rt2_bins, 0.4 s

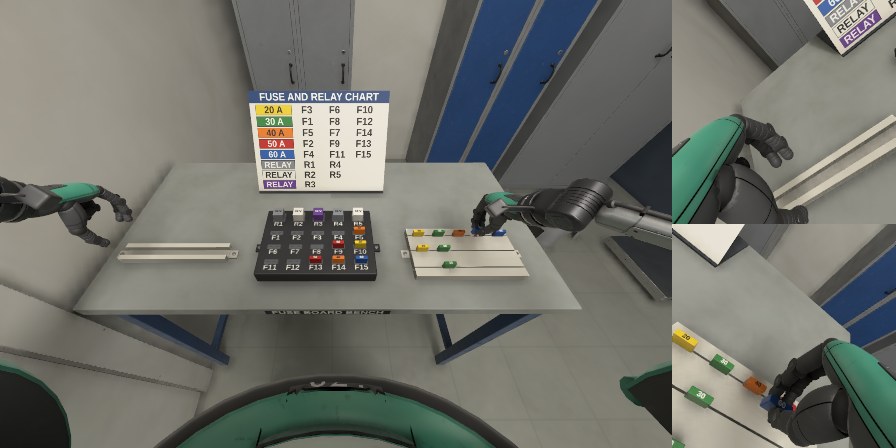R 449 -352 105, 2 -1 -100, 100 0 2, 4, tips 15 38 125, 24 57 126, 7 57 125, -9 40 59, -21 40 53. L 385 447 184, 0 0 -100, -100 1 0, 47, tips 15 -15 124, 24 -78 126, 7 -78 125, -10 -40 66, -22 -39 60. Base. Head 0 49. Camera 90 0 554, 64 0 -77, 0 -100 0

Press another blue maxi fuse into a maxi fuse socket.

0 137 205 128 128 128 128 255 128 128 128 128 128 128 128 128 128 128 129 127 128 129 127 128 128 128 128 128 128 129 128 128 128 128 128 128 128 128 128 128 128 128 128 128 128 128 128 128 128 128
